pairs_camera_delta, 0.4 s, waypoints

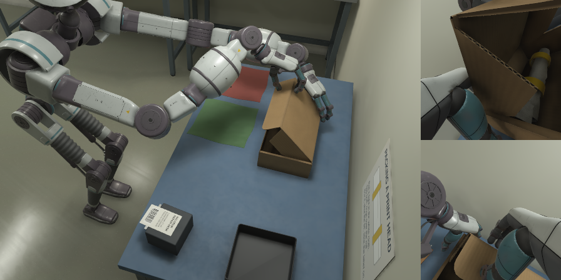R 298 -206 1370, 24 72 66, 92 6 -39, 49, tips 21 23 153, 30 92 155, 6 92 154. L 436 -119 1498, 20 82 54, -43 -42 80, 105, tips 21 5 154, 30 -121 154, 6 -121 154. Base. Camera 1939, 0 -68 -74

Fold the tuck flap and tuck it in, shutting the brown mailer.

R: position x=+0 y=+14 z=+15 rotation rx=-2.7 ry=+6.0 rz=-5.4 grip=-1 thumb thumb_x=+0 thumb_y=+1 thumb_z=+0 index index_x=+0 index_y=+0 index_z=+0 middle middle_x=+0 middle_y=-1 middle_z=+0 | L: position x=+0 y=+0 z=+0 rotation rx=+0.0 ry=+0.3 rz=+0.1 grip=-1 thumb thumb_x=+0 thumb_y=+0 thumb_z=+0 index index_x=+0 index_y=+3 index_z=+1 middle middle_x=+0 middle_y=+0 middle_z=+0 | base forward=+0 left=+0 turn_left=+0.0
